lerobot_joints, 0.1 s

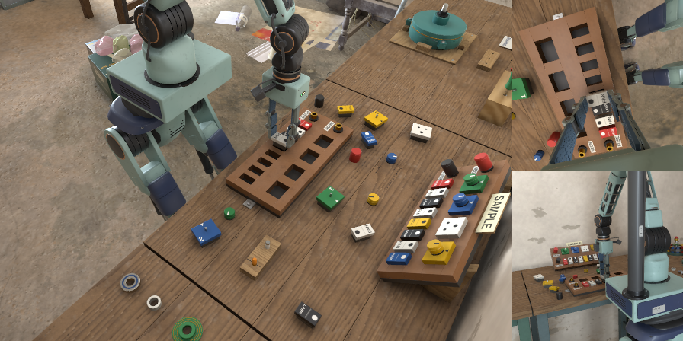R joints 0 15 10 135 -5 30 -77, 358 55 75, 0 0 -100, -100 -1 0, 45. Torso joints 346. Base. Camera 770 -602 777, -41 54 -74, 79 61 2
{"j1.pos": -0.3, "j2.pos": 15.3, "j3.pos": 9.9, "j4.pos": 134.7, "j5.pos": -4.8, "j6.pos": 30.3, "j7.pos": -76.6, "grip.pos": 32, "t1.pos": 346.3, "forward.pos": 0.0, "left.pos": 0.0, "turn_left.pos": 0.0}

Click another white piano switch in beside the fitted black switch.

{"j1.pos": -0.7, "j2.pos": 17.0, "j3.pos": 9.5, "j4.pos": 135.0, "j5.pos": -5.5, "j6.pos": 28.3, "j7.pos": -75.9, "grip.pos": 24, "t1.pos": 346.3, "forward.pos": -0.1, "left.pos": -0.2, "turn_left.pos": 0.0}
